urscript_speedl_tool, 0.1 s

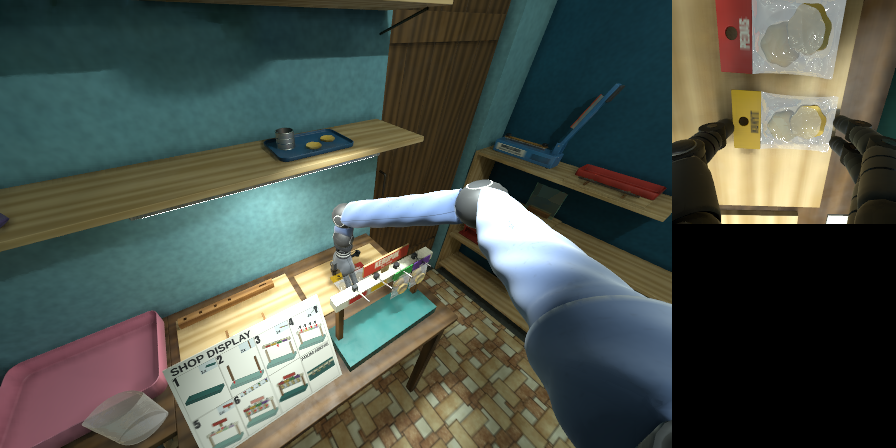R 29 874 702, 1 100 -1, 52 -2 -85, 129, tips 0 -77 177, 15 74 178, -15 74 178. Base. Head -11 37. Camera 909, 0 61 79, 100 0 0

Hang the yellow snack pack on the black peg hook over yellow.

speedl(in_tool([0.013, 0.010, -0.179, 0.18, -0.05, 0.00]), a=5)
rq_move(66)
set_thumb([0.000, 0.015, -0.004])
set_index([0.000, 0.000, 0.000])
set_middle([0.000, -0.011, 0.000])
set_base([0.000, 0.000, 0.00])
set_head([0.00, 0.00])
